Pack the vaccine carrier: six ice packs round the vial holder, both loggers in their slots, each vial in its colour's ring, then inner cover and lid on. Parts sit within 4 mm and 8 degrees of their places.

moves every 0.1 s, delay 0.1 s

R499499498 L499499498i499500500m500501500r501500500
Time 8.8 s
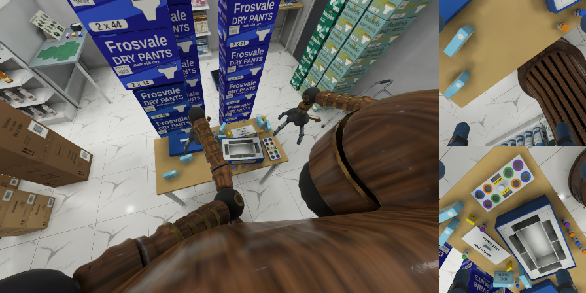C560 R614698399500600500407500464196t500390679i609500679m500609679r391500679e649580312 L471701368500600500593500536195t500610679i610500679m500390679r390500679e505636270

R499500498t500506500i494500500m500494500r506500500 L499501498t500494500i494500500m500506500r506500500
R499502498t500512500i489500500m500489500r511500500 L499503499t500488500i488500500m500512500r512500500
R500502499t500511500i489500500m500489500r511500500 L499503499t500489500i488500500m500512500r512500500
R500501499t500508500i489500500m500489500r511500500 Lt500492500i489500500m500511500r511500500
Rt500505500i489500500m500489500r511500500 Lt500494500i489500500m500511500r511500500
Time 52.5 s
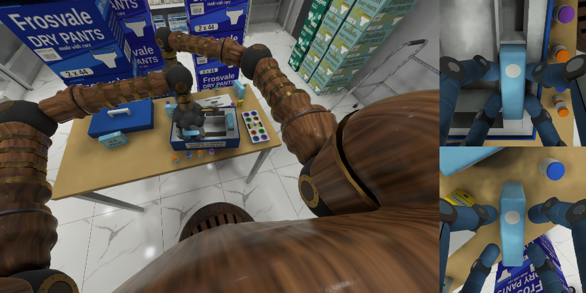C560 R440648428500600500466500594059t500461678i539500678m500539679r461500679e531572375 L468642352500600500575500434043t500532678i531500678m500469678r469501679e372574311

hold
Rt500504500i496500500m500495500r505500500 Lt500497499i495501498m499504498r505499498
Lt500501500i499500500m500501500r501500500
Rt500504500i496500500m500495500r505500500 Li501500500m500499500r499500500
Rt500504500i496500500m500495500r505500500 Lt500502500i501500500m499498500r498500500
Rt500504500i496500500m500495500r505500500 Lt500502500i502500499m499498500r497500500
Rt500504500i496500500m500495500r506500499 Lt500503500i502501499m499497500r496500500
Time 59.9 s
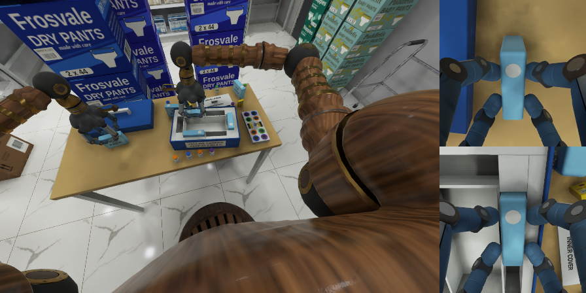C560 R466642386501600500566499575052t500464678i536500678m501535678r465500678e570572376 L365647351500600500592500461044t500532678i530499679m500469679r468501678e332577252

R502486500500499500500i500500501r499500501 L503478499m499509496r510499496
R505483503500495500500 L513470499500501500500e500485506
R511483509500490500500t500499500m499501500 L525464500500503501500e502480513
R519488516500485500500 L538468500500504501500e505483520
R524493522500480500500 L547475501500503501500e507488524
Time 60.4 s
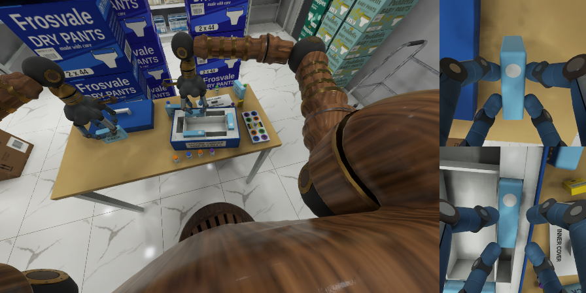C560 R469635389501600500557499582053t500464678i536500679m500536679r464500679e572567376 L372634352499600500591501458043t500532678i530500679m500469678r468501678e332570254

R526495524500478500500 L551481501500503501500e510490529
R526496524499478500500 L552485501499504500500e512495531
R526496524500478500500 L553487501499504500500e514496533
R527497524500478500500 L554490500500503500500e516495534
R527498524500477500500 L553491499500503500500e518494535
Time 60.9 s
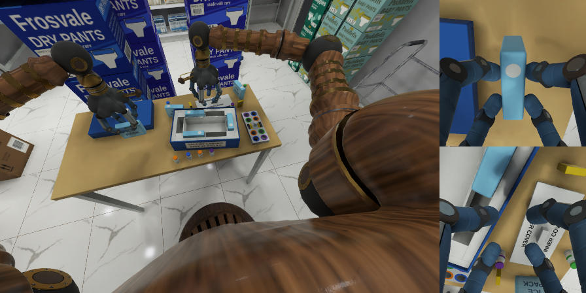C560 R483634402500600500518500598054t500463678i536500679m500537679r464500679e582565373 L401626352498600500588502452043t500532678i530500679m500469678r468501678e337565269

R526498524500477500500 L552490500500504500500e520494535
R526497524501478500500 L553489500499504500500e522496537
R526496524501478500500 L553489501500503501500i490502496r510498496e526495539
R526499524500478500500 L553491500500503501500
R525498524500478500500 L553490500500504500500e530493536
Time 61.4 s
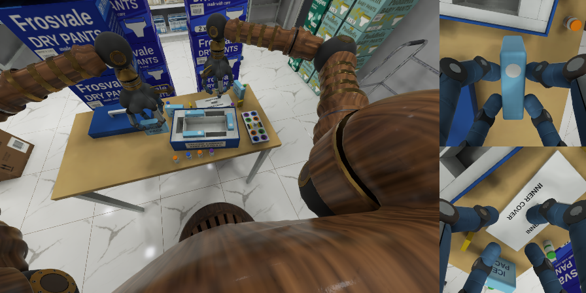C560 R497633417500600500474500597054t500463678i536500679m500537679r464500679e590564370 L430621353496600500584504447044t500532678i530500679m500469678r468500678e348561288

R525498524501477500500 L552490500500504500500e532493535
R526497524501477500500 L552490500500503500500e533493533
R526497524501478500500 L552491500500503500500e537493533
R525498523501478500500 L552492499500504500500e540495532
R525498523501478499500 L552492499500504500500e542494530
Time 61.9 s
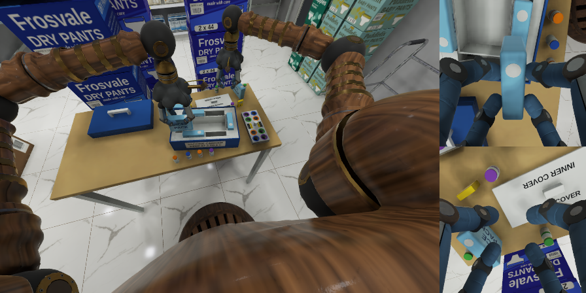C560 R512632431499600499435500576054t500463678i536500679m500537679r464500679e595564368 L460616353494600500581504441044t500532678i531500679m500469678r468500678e367556308

R525499523500478499500 L552494499500504500500e541498527
R524499523500478500500 L552496500500503500500e543497525
R522500522501479500500 L550499500500503500500
R519500518501482500500 L544505499500503500500
R514501514501486500500 L534510499501503500500
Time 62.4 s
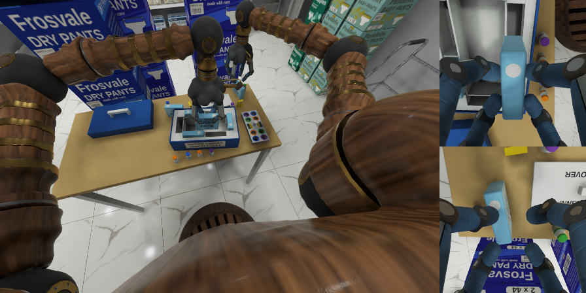C560 R525632444499600499410500543054t500463678i536500679m500537679r464500679e596563367 L488615354493600499576505436044t500532678i531500679m500469678r468500678e391553323

R508503508501491499500 L518513499
R504505503501496499500 L505513498500501499500
R501503500 L499508498
hold
Li490503495m498509496r509498496
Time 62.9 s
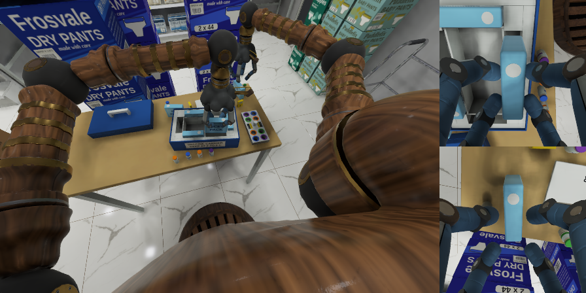C560 R529634448500600499405500532054t500463678i536500679m500537679r464500679e596565367 L495621354493600499575505434044t500532678i531500679m501469678r468500678e400557327

R500499498
R499499498500499500500
hold
hold
L498499498
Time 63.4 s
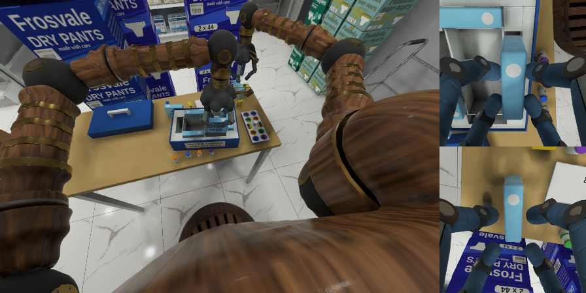C560 R529634448500600499405500532054t500463678i536500679m500537679r464500679e596565367 L495621354493600500575505434043t500532678i531500679m500469678r468500678e400557327

hold
hold
hold
R500508498t500497500i503500500m500502500r497500499 L499505499t500493497i490502496m497508497e500500500
R500517498r497500499 L498511499499499500500
R500522498m500502500r497500500e496512501 L498511499
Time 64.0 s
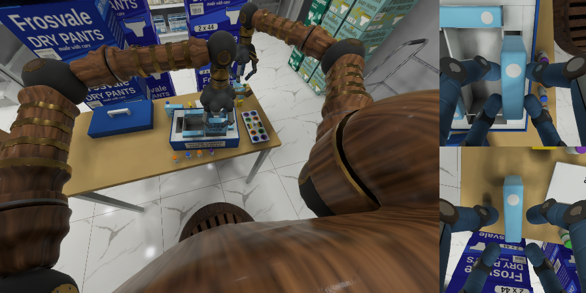C560 R529636448500600499405500532055t500463678i537500679m500537679r463500679e596565367 L495622354493600500575505434043t500532678i531500679m500469678r468500678e399557327

R500523499501501500500e497509501 L499510499
R499519499e495510502 L501507499
R499513498 L502505498
R499506498 L501505498
L499508498500500499500
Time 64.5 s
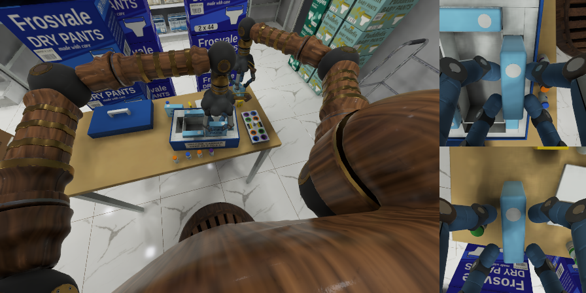C560 R529647448500600500405500533060t500460678i539500679m500539679r460500679e596571367 L495628354493600498575504435044t500532678i531500679m500469679r468500678e400560327

R500498499 L497509499500500497500
L495512499500500496500
L495515498501500496500
L497517498501500496500
L498515499
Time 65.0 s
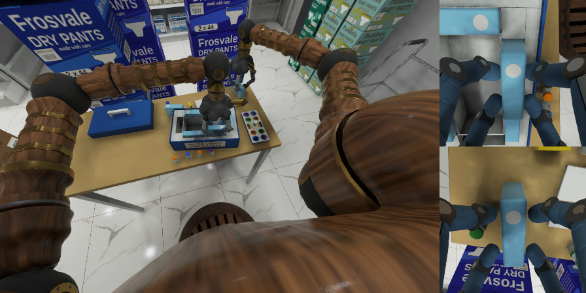C560 R529648448500600500405500533060t500460678i539500679m500539679r460500679e596571367 L494635354498600499575501434044t500532678i531500679m500469679r468500678e396566325

L499512499
L500509498e501505500
L499506499e500501500
L499501499
hold
